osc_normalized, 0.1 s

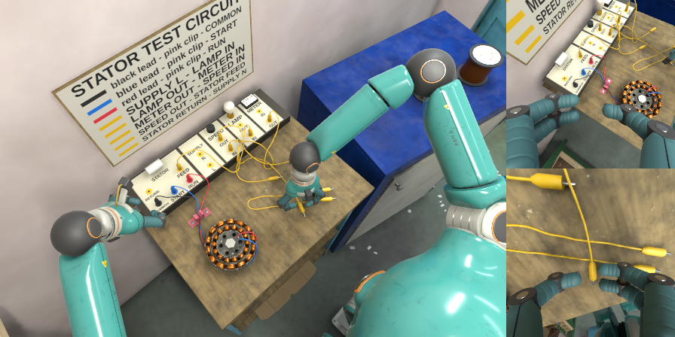R 426 -98 21, -9 5 -99, -47 -88 0, 22, tips 0 -21 130, 12 18 130, -12 18 131. L 637 214 216, 23 -46 -86, -92 -39 -4, 29, tips 0 24 130, 12 -23 131, -12 -22 131. Base. Camera 253 241 942, 34 -32 -88, -73 -68 -3

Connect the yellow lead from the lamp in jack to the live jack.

[-0.002, -0.002, -0.029, 0.001, -0.002, 0.011, 0.74, 0.000, 0.006, -0.013, 0.000, -0.015, -0.006, 0.000, -0.020, -0.013, 0.000, 0.000, 0.000, 0.000, 0.000, 0.000, 0.53, 0.000, 0.000, 0.000, 0.000, 0.000, 0.000, 0.000, 0.000, 0.000, 0.000, 0.000, 0.000]
